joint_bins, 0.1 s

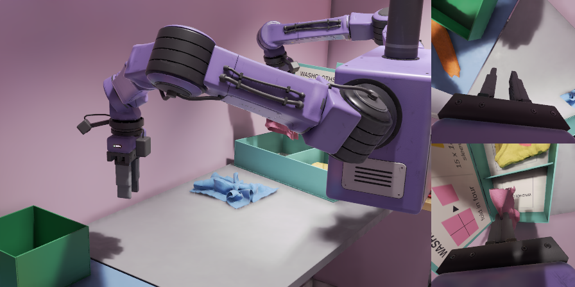R joints 140 66 31 86 -51 -109 66, 482 -547 215, -12 -29 -95, 35 88 -31, 4. L joints 119 37 50 94 -44 -82 -100, 537 200 161, 0 0 -100, 21 -98 0, 29. Torso joints 760. Base. Camera -162 1193 625, 43 -86 -29, -89 -45 2

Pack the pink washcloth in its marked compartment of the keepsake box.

125 131 126 127 121 134 123 0 128 128 128 128 128 128 128 80 128 128 128 128
